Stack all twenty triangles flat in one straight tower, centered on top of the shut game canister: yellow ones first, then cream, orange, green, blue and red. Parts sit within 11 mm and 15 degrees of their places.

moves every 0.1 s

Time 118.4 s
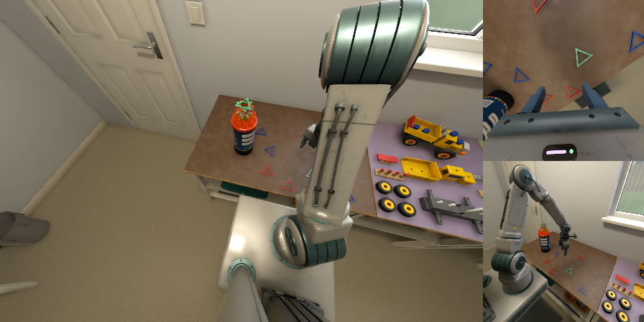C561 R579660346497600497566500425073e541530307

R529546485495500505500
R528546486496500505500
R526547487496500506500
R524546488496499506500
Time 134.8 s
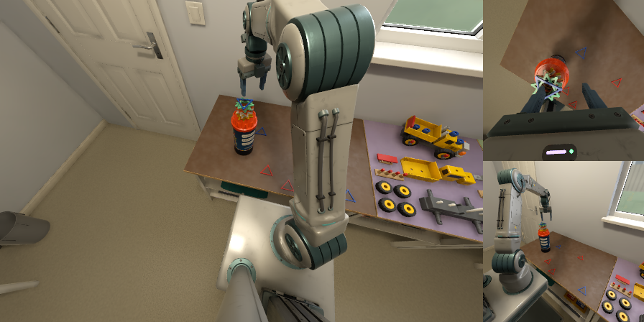C561 R513609392500600500587500549074e527533307

R535508540500487500500
R534521538500487500500
R529534532501487500500
R523543526501487500500
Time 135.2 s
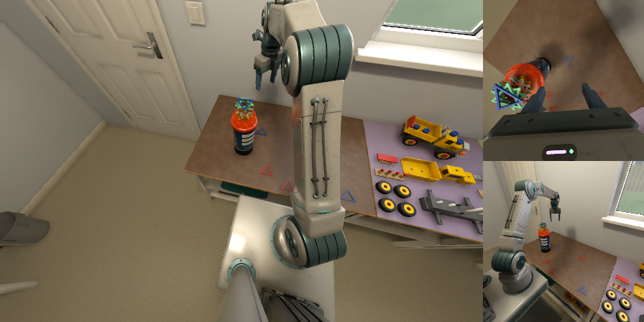C561 R527617408500600500576500565074e532543322

R517549520501488500500
R513553515500488500500
R509555510500487500500
R506556507501487500500
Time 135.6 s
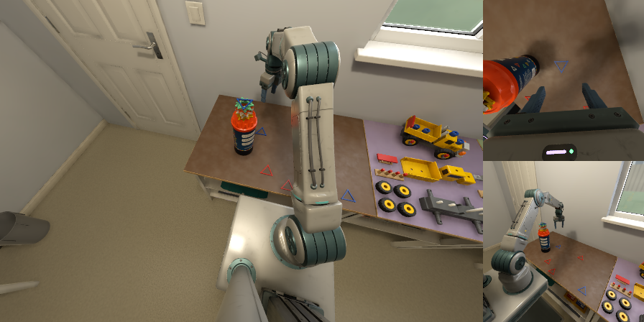C561 R533639415500600499563501578074e536553332

R504556504501487500500e499521516
R502556501500487500500e498523515
R499556500500487499500e500524515
R499557498501487500500e502525515
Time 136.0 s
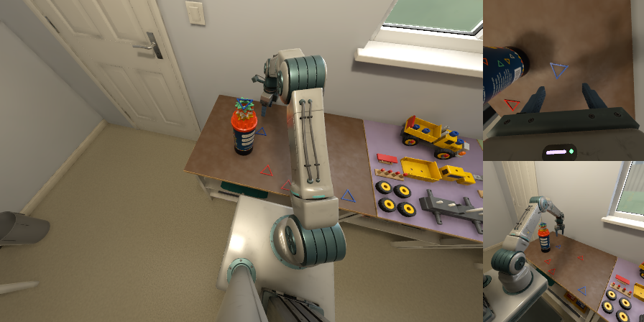C561 R534663416500600500547500589074e536563339

R497556496501487500500e501525514
R496555495500488500500e501527513
R496546496500489500500e500524511
R498535497500492500500
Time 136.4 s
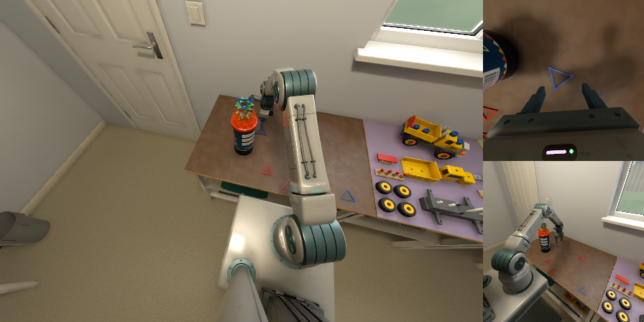C561 R533686414500600500530500595074e536574344

R498521498501495500500
R498512498
R499504499500499500500
R500501499
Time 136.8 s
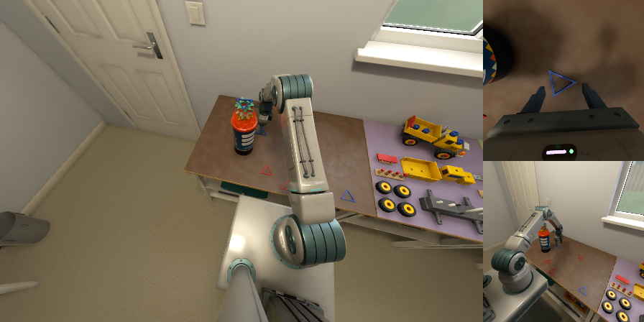C561 R532693414500600500525500597074e536578346

hold
hold
R500500500
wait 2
R500511500
R500521500500499500500
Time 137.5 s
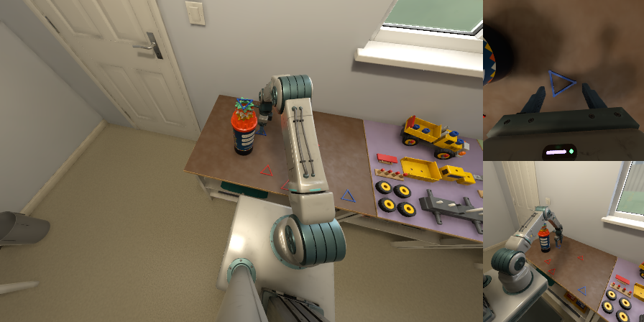C561 R532694414500600500525500597074e536579346

R500521500
R500511501
R500504500
hold
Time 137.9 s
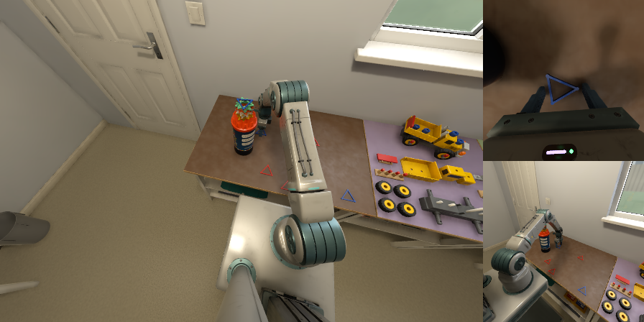C561 R532700414500600500524500597074e536583348

hold
R501500500500500500477
hold
hold
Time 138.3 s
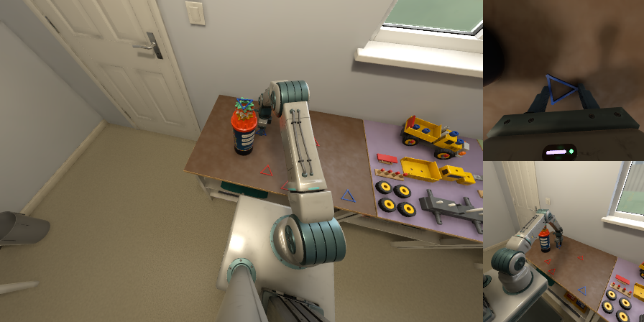C561 R532700414500600500524500597057e536584348

R500500499
hold
R500500500500500500490
hold
R500500500
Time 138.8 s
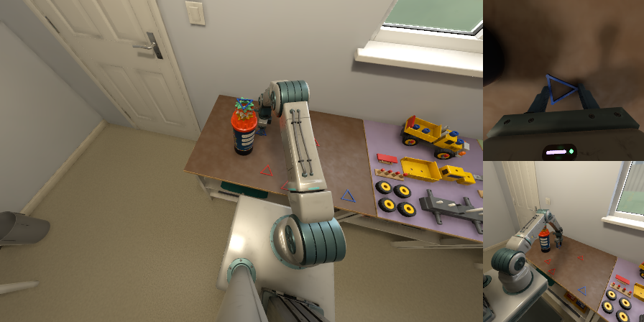C561 R532700414500600500524500597057e536583348

hold
R500495500
R500486500
R501474501500501500500
R504464504500502500500
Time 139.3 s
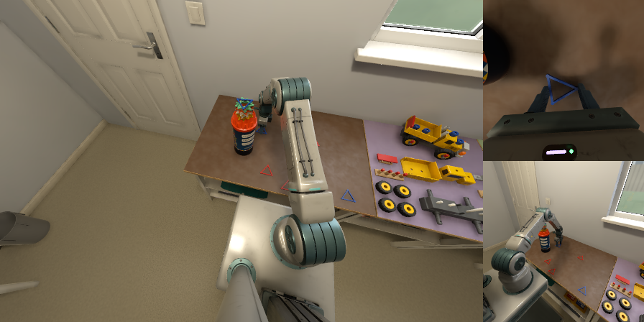C561 R532695414500600500525500597057e536579346

R507456507500503500500
R508449508500503500500
R506444506500503500500
R503442504500504500500
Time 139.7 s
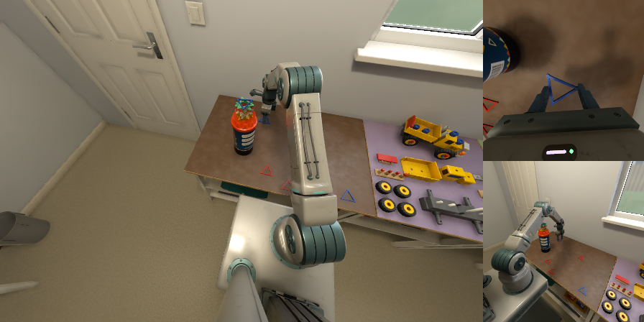C561 R535674417500600501529499596057e538569342

R502442501500504500500
R500443499499504500500
R497443497499504500500
R494443495500504500500e494476483
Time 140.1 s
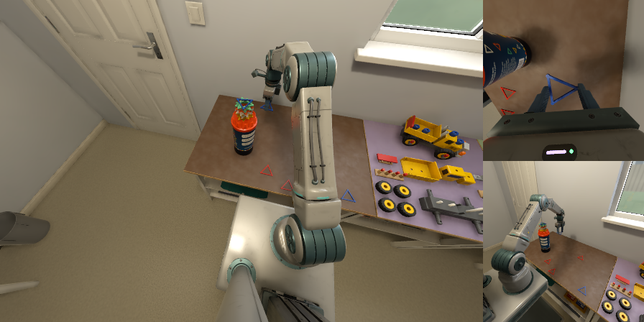C561 R535649417500600500535500594057e539557335

R492444491500504500500
R489445488500503500500
R485448484500503500500
R480451479500504500500
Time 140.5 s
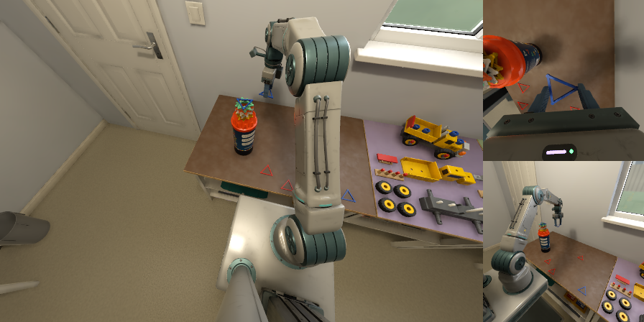C561 R530626412500600501539499592057e536546326

R475457473499504500500
R471465468499504500500
R467476464500504500500
R463487460500504500500
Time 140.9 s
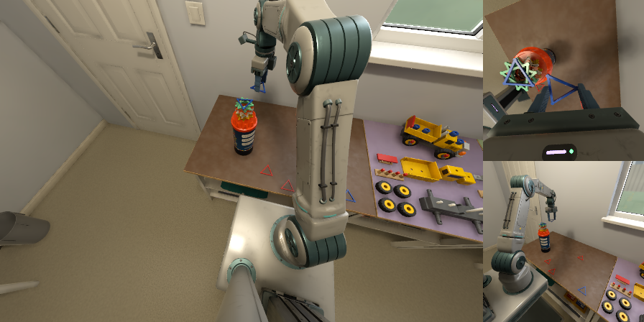C561 R520612401500600500544499590057e532536313

R465497463499503500500
R472504470499502500500
R481506480500502500500
R489504488
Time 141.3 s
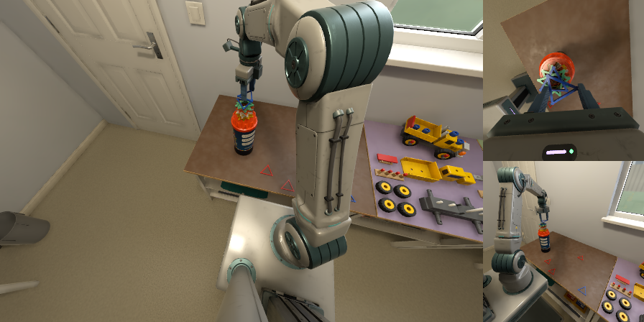C561 R506611386501600500548499588057e529530304

R495502494
R498501498
hold
hold
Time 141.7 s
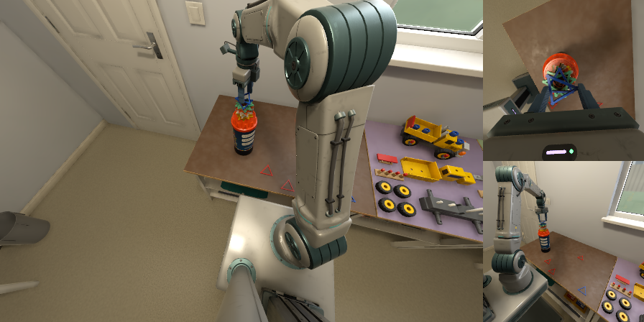C561 R504612384500600500549499587057e529529303

hold
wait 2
R500506500
R500512500
R500511500
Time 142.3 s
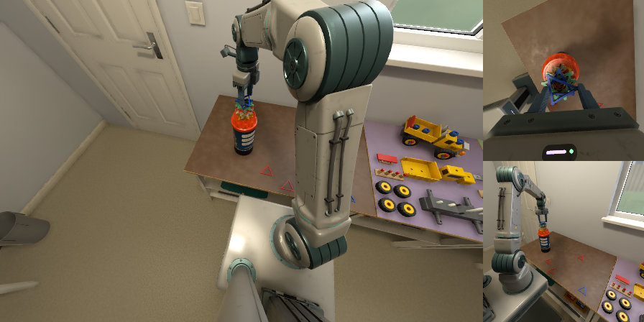C561 R504615384501600500549499587057e529530303

R500507500500500501517
hold
hold
hold
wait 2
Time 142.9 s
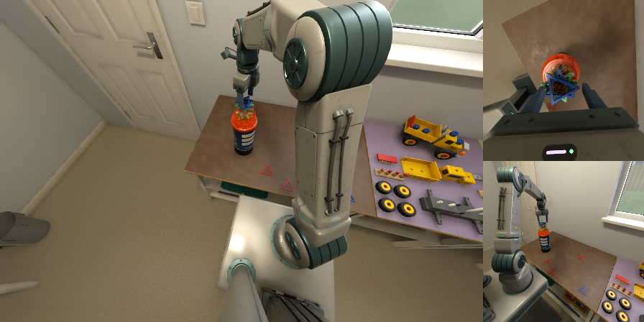C561 R504616384500600500549500587074e529530304

R500492500
R503485498500501499500
R515484491500505499500
R528488484499509499500
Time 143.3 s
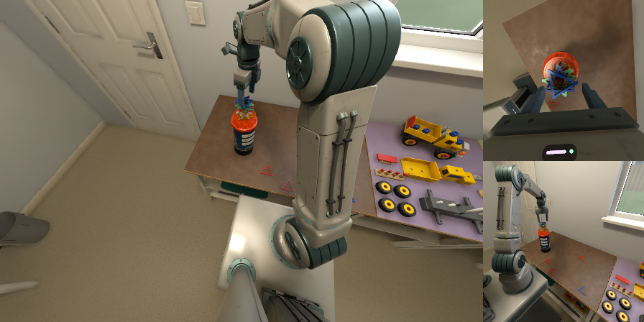C561 R507611383501600500551499586074e530528301

R540493477499512499500
R545498474499514499500
R547502472499515499500
R547506472498516498500
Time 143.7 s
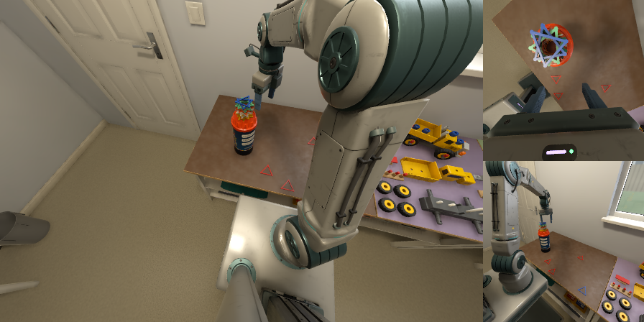C561 R525610373502600499567500574074e536523291

R547510473498516498500
R546513473498515499500
R545516473498515499500
R545518474498515498500
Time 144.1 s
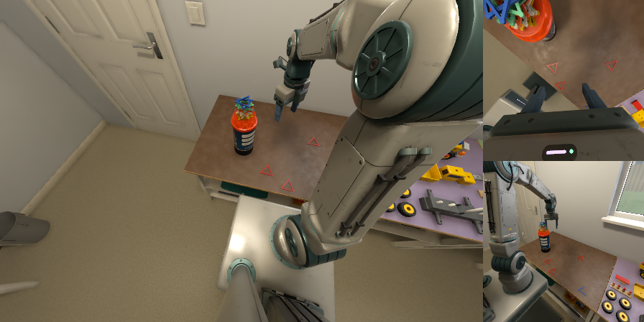C561 R542615362503600496580500559074e542520283

R544520475498516498500
R543522474498515499500
R542524474498515499500
R541525475498515499500
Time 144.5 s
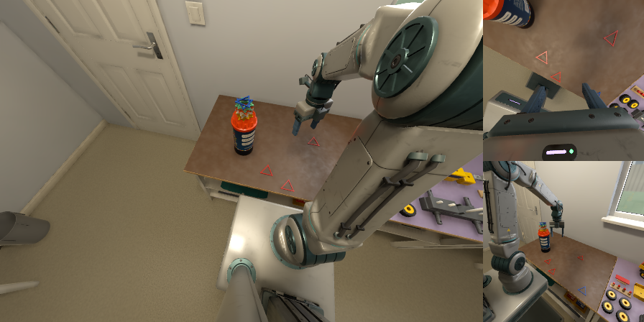C561 R563625350503600492593500537074e545519282

R540526476498516499500e504502509
R540527477498516499500
R539528477499515499500
R540529477499515500500
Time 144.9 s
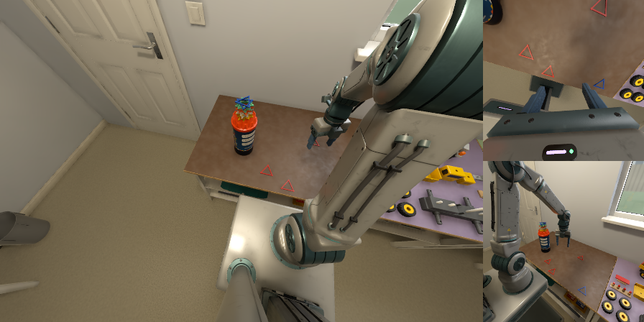C561 R580637340502599489599500515074e548521287

R539530477498515500500
R538531477498515500500
R537532478498515499500
R537532478498516499500
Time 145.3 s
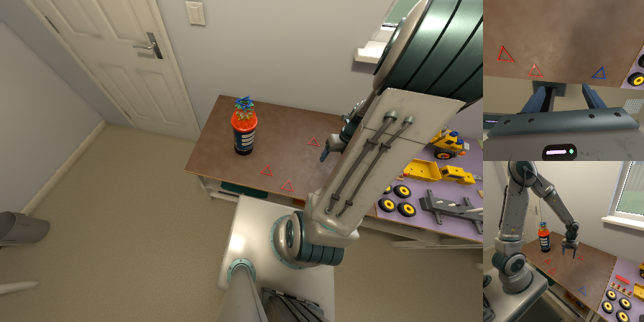C561 R594648331499599487600500495074e555526297

R536534479498515500500
R536534479498515500500
R535535479498515500500
R534535479499516500500
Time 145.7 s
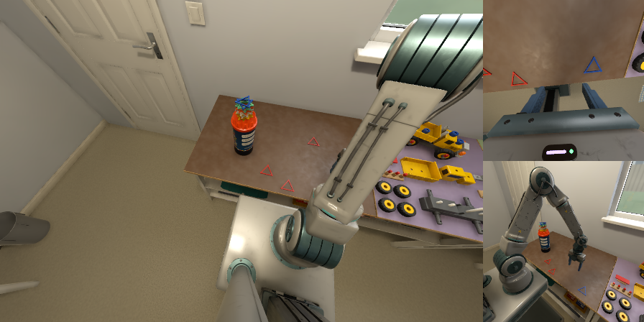C561 R611665321495599484595500470074e568535308

R534536480499515500500
R534537480498515501500
R533538481498515501500e540534514
R531537482499515500500e538534510
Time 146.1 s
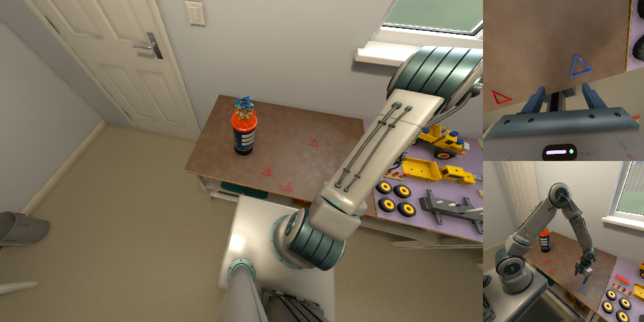C561 R625681313490598483586500449074e586548315

R526531484499513500500e532529505
R519524488499510500500e525523502
R512516493500506500500e516515501
R506508497500503500500
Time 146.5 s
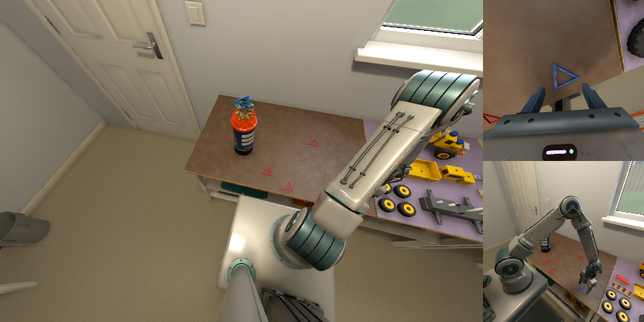C561 R634692307487598484577500437074e597558317

R502503499
R501501500
hold
hold
hold
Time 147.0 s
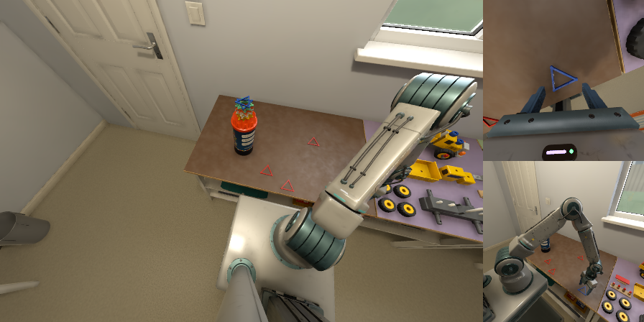C561 R635692307487598484577500436074e598559317

R501512498500504500500
R502522497500508500500
R502521498
R500511500
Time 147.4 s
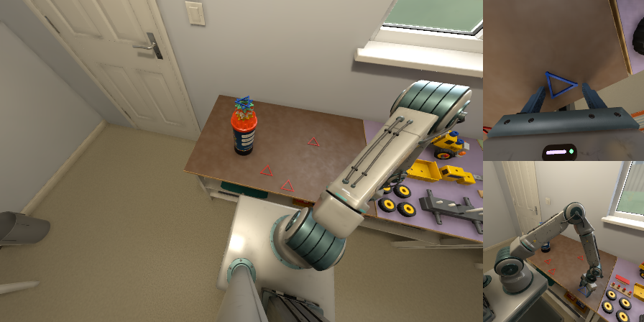C561 R635699306485598484572500431074e601564317

R499504500
R500501500
hold
R501500500500500500477
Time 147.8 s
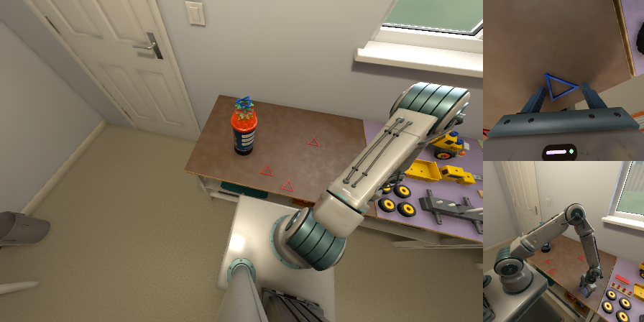C561 R635700306485598485572500431074e602565318

hold
hold
hold
hold
R499500500500500500490
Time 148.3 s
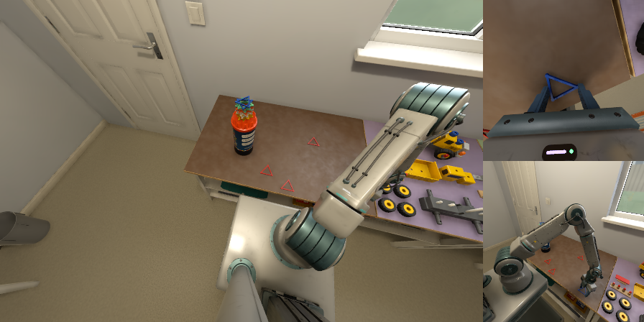C561 R636700306485598485572500431057e602565318

hold
hold
hold
hold
R500491500
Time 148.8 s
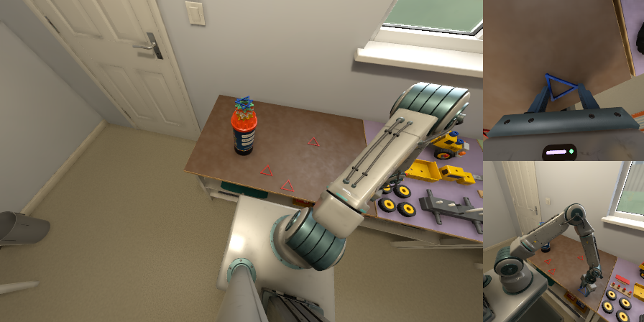C561 R635700306485598485572500431057e602565318

R499480501
R491472505
R481469510500498500500
R474465515500497500500
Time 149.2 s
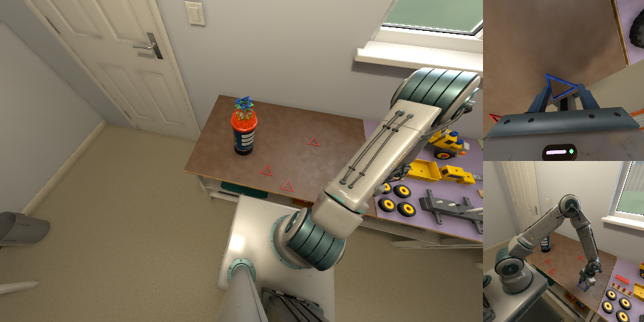C561 R630688309486598485573500432057e595556317

R470461517500497500500
R469460517500497500500
R468460518500497500500
R467461519500497501500
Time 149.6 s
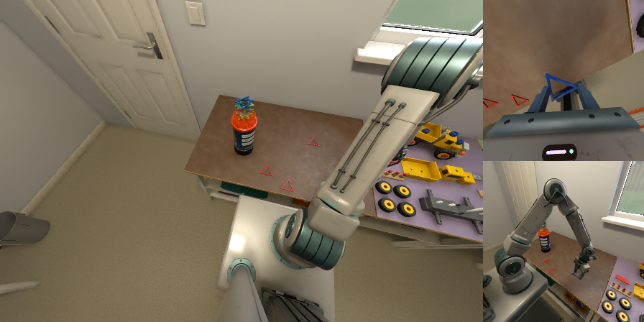C561 R617671317487598485576500435057e578543314

R466461519499496501500
R466462519499496500500e460477485
R465463519500497500500e462479482
R464465520500497500500e467481478
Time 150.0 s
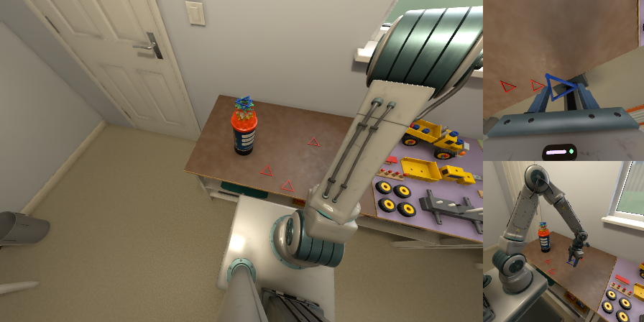C561 R602655325488598484580500439057e561532307

R464466520500497501500
R464466521500497501500
R463467522500496500500
R462468522500496500500
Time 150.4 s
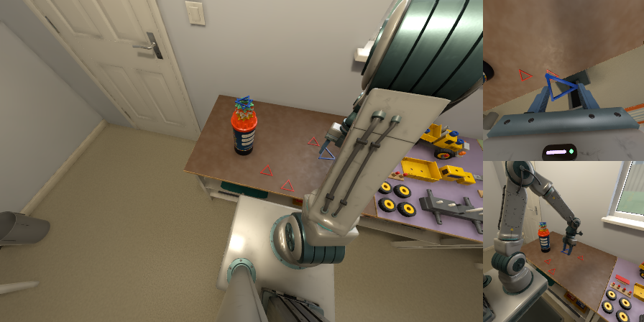C561 R586640334489598483583499444057e550525296

R461469522500497501500
R461471523500497501500
R460472523500497500500
R459474523500497500500
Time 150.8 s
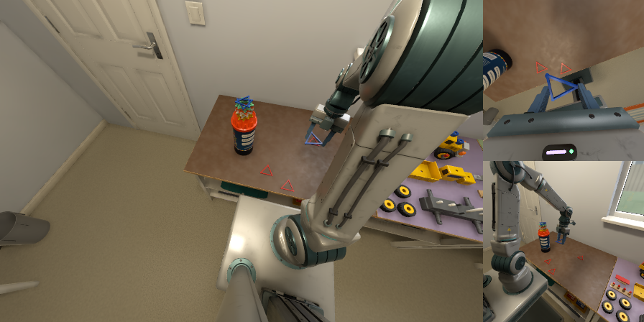C561 R569628344490598482585499447057e545522288

R458475524500496500500
R457477525500496501500
R457479525500497501500
R456481525500497500500
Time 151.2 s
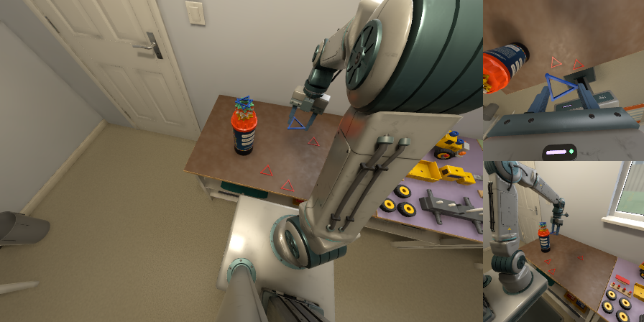C561 R551618354490598482588500452057e541521287

R455483525500497500500
R455485526500497501500
R455487526500497501500e482508516
R454489527500496500500
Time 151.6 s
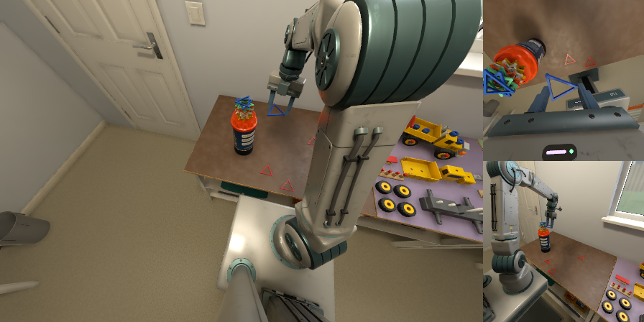C561 R532612365491598481590500456057e534524293

R453492527500496500500
R453495527500497500500
R455497526500497501500
R461499522500497501500
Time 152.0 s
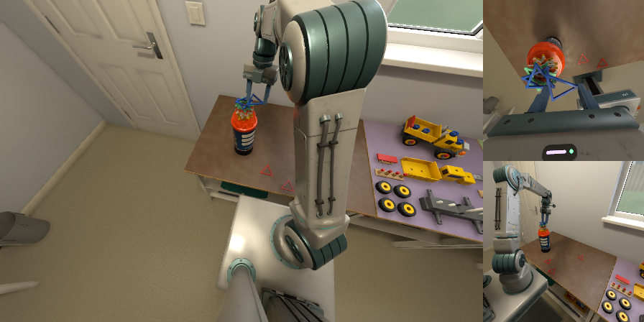C561 R514610375492598480592499460057e526530302

R471501517501498500500
R482501510501499500500
R490500505
R496500503
